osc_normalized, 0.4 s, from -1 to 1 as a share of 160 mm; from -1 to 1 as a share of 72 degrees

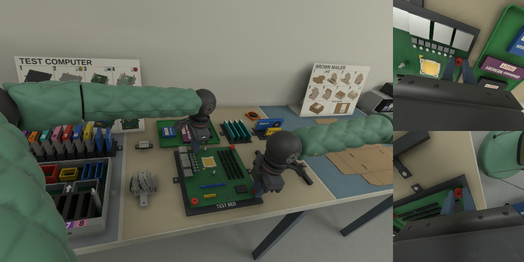R 495 -110 848, 0 0 -100, -99 14 0, 19. L 711 57 851, 0 0 -100, 100 8 0, 19. Base. Camera 208 247 1380, 72 -27 -64, -23 -96 14

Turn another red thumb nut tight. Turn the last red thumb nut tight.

[-0.005, -0.001, -0.001, 0.001, -0.004, -0.483, 0.79, 0.005, -0.001, -0.001, -0.002, 0.002, -0.482, 0.79, 0.000, 0.000, 0.000]
